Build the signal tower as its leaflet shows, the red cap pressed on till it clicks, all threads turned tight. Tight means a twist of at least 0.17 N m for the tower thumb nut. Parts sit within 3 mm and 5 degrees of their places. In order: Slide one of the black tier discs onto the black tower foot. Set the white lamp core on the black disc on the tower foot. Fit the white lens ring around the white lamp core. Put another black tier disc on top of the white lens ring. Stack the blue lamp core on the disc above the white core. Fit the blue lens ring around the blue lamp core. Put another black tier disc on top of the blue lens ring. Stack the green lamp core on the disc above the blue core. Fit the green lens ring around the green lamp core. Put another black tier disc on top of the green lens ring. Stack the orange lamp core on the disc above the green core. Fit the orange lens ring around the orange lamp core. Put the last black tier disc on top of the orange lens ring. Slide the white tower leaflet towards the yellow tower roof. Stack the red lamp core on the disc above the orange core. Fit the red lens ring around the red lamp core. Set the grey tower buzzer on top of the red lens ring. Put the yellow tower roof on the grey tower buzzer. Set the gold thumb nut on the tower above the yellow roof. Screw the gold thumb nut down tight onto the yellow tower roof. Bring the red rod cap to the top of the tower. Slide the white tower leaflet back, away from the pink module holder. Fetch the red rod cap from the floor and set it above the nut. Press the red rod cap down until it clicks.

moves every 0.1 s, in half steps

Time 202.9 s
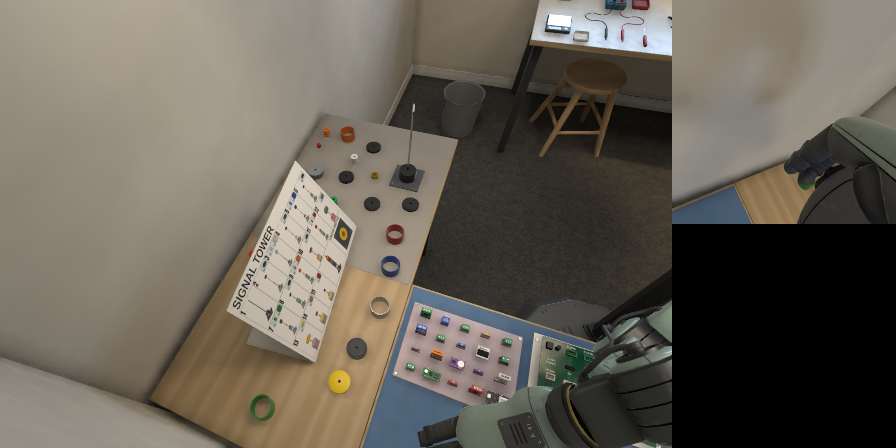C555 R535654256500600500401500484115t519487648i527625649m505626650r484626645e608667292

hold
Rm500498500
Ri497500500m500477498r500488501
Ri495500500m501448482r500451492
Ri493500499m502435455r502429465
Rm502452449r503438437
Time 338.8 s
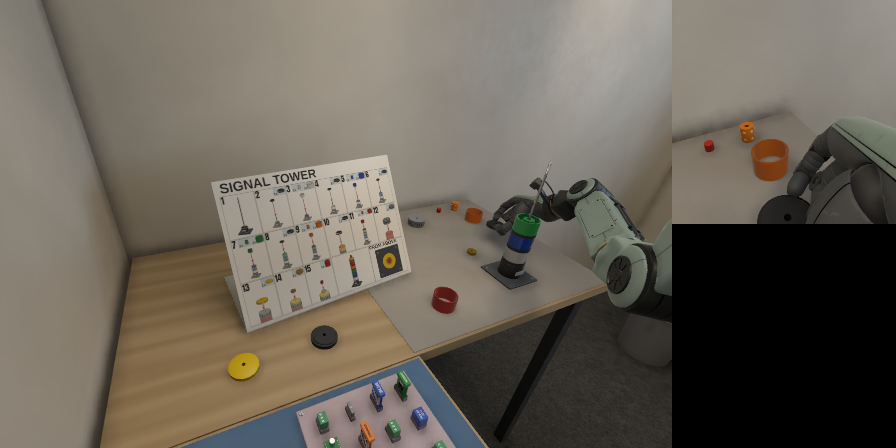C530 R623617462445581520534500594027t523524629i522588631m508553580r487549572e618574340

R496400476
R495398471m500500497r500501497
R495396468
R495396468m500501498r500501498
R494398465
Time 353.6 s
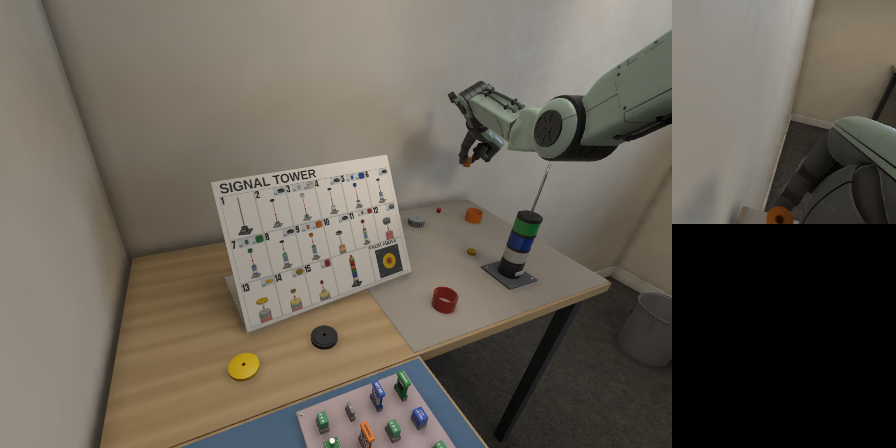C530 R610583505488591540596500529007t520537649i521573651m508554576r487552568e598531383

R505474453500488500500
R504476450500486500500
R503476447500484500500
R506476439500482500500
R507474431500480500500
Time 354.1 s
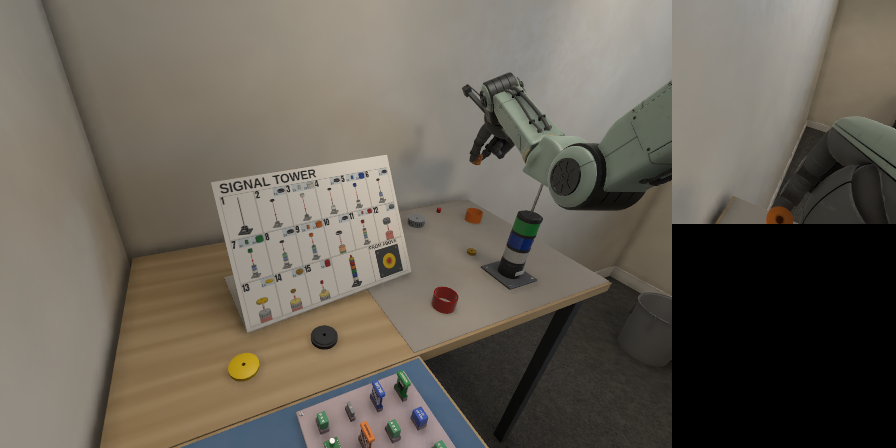C530 R612576488482591538590500544007t520537649i521573651m508554576r487552568e601545368

R510472423500476500500
R512468417499472502500
R510466411499470502500
R510464408500468500500t502512497
R512460405500466500500
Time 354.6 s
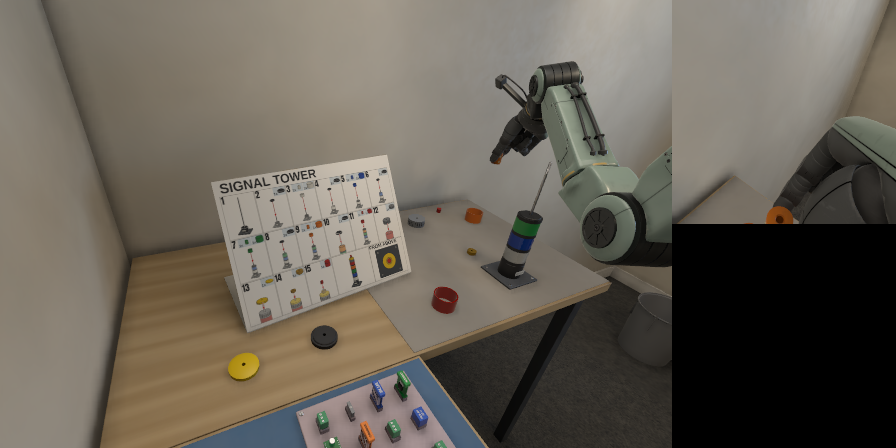C530 R614566464472590532575499566007t520537649i521573651m508554576r487552568e606556349

R510454404499468502500
R508452407499472502500
R507450409499474502500
R507448409497476501500
R507448409497476501500
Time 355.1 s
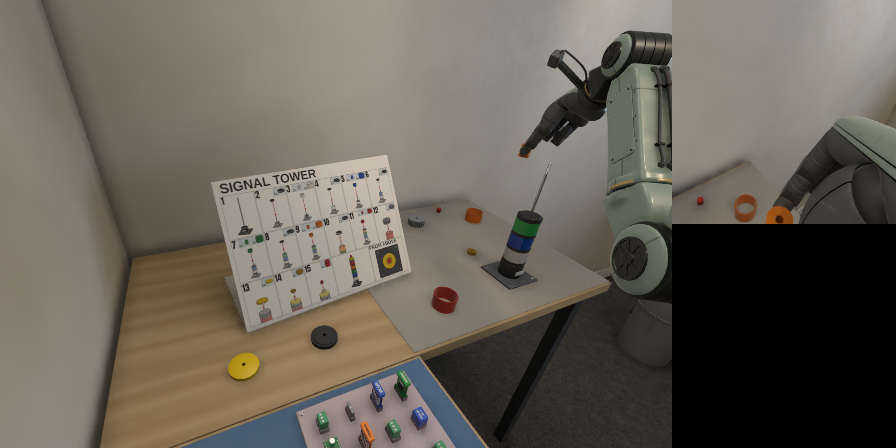C530 R616552439465590525557499582007t520537649i521573651m508554576r487552568e610561335

R506450411497476501500
R506458413497478501500
R504470424497482501500
R503490445497486501500
R503506466497490501500
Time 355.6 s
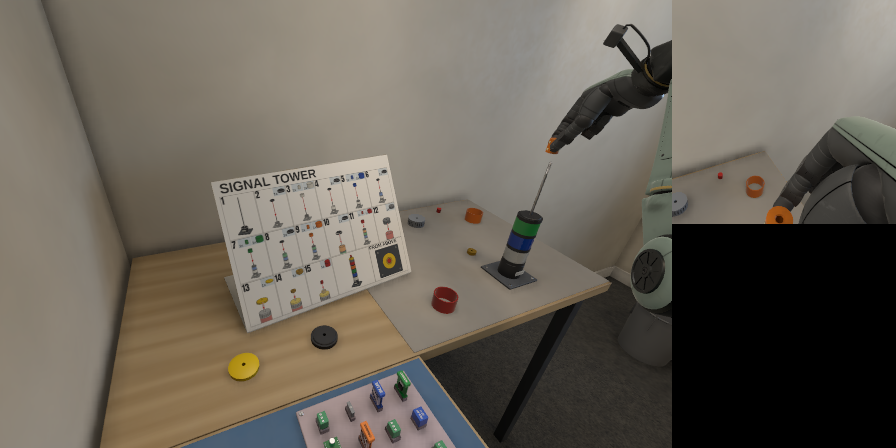C530 R617545419462591519543499590007t520537649i521573651m508554576r487552568e613563329

hold
R499502497
hold
R500500500
R500502500
R500510500499500497500
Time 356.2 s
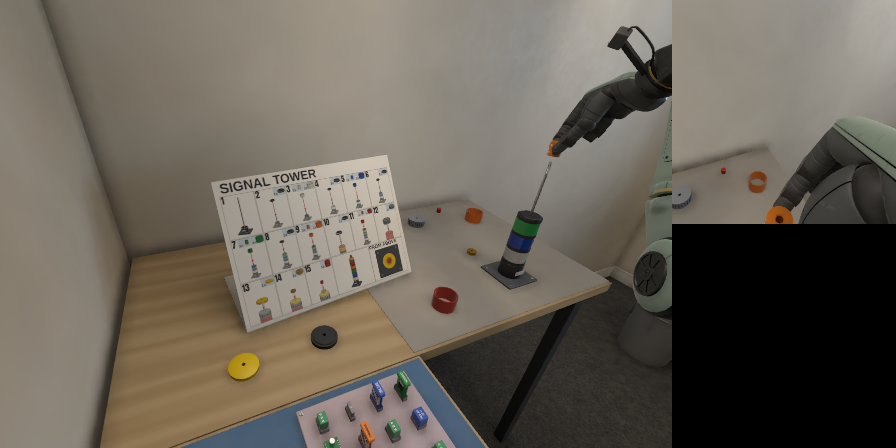C530 R617546418461591517541500591007t520537649i521573651m508554576r487552568e613563328

R502516501
R502516501501500498500
R500514500
R501512498
R501516498
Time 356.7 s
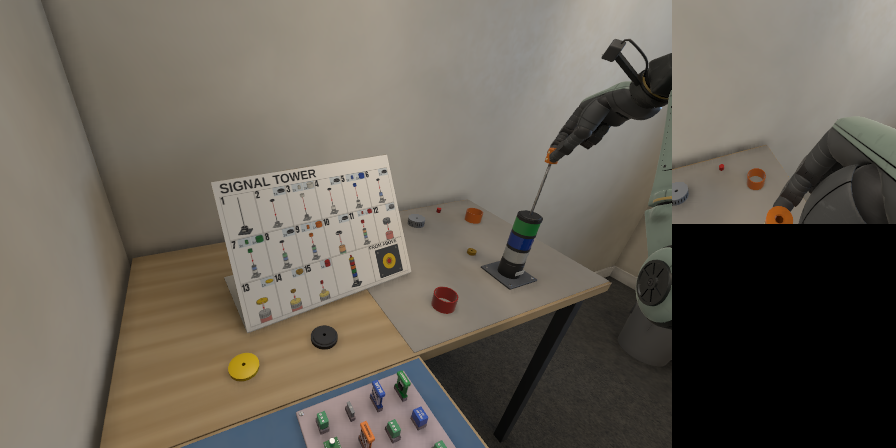C530 R617550418463591518541499591007t520537649i521573651m508554576r487552568e611564324

R500528500
R500544500
R498560499
R498572499
R500580500
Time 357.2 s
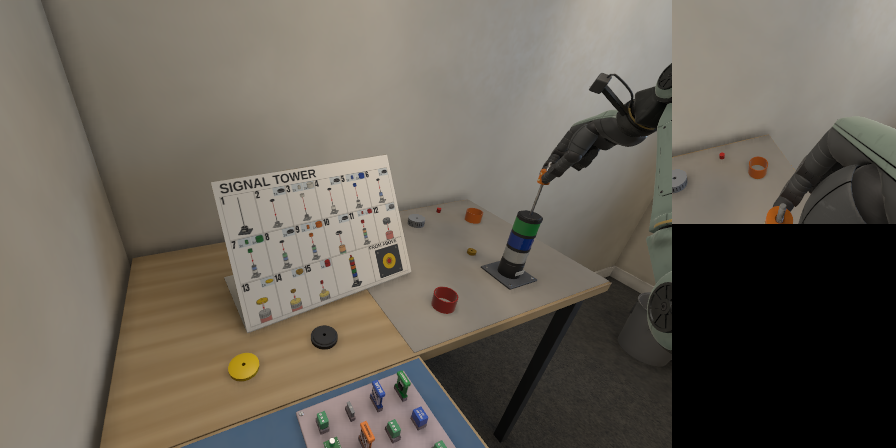C530 R617563418463591517541500591007t520537649i521573651m508554576r487552568e607565314

R500580500
R501570498
R499554497
R498536499
R500520500
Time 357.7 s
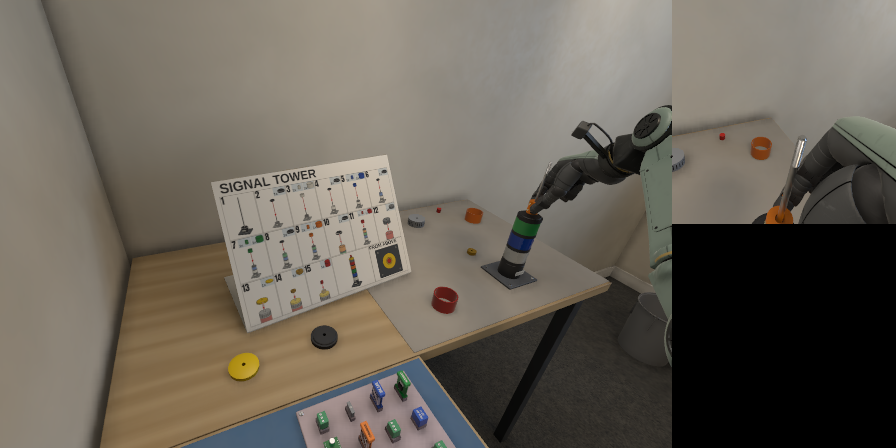C530 R617580418463591518541499591007t520537649i521573651m508554576r487552568e604565304

R500508500
hold
hold
R500500500500502500500t501507498i501492497
R500500500500504500500t500502500i500498500
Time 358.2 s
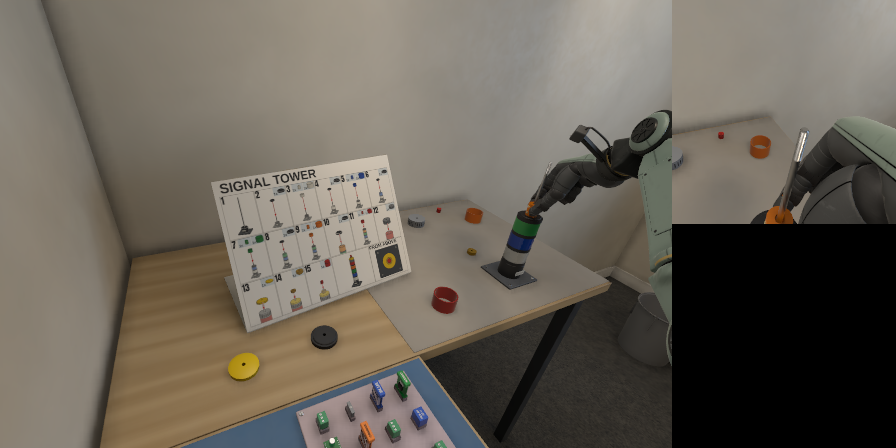C530 R617581418463591518542499591008t520537649i521573650m508554576r487552568e604565303

R500500500500506500500t500499500i500501500
R501500498500506500500
R498500499500506500500t500499500i500501500
R501494498500506500500i500501500
R509472494500506500500t500496500i499504500
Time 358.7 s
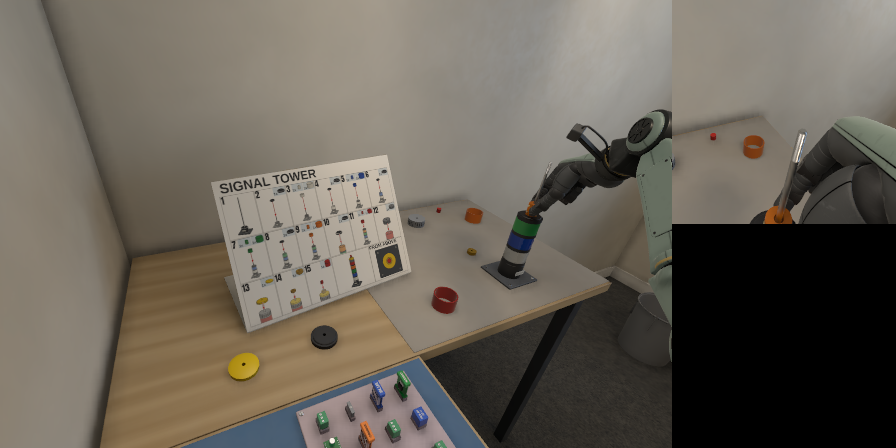C530 R618581417464591520547499588011t520535649i521576651m508554576r487552568e604565302

R515446491499508502500t500493500i499509499m500498504r500498504
R509424497501518506500t499491500i498510499m500497505r500499506
R498414506503526507500t499489500i499510499m500499509r500499506
R488422526505528508500t499489500i499509500m500500507r500499507
R485438545505526508500t500488500i500510500m500501507
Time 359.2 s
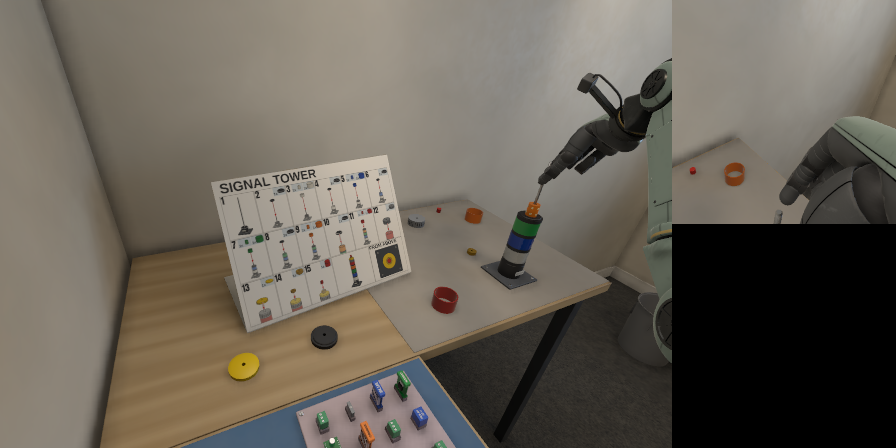C530 R618560420464588530564500577031t519521649i519590650m508552585r487550576e606565310

R485462567506526506500t500489500i500511500m500501505r500498505
R487486585506528506500t500488500i500511500
R489514593505528503500t500491500i500510500
R494536594505526503500i500506500
R495554588505526503500t500498500
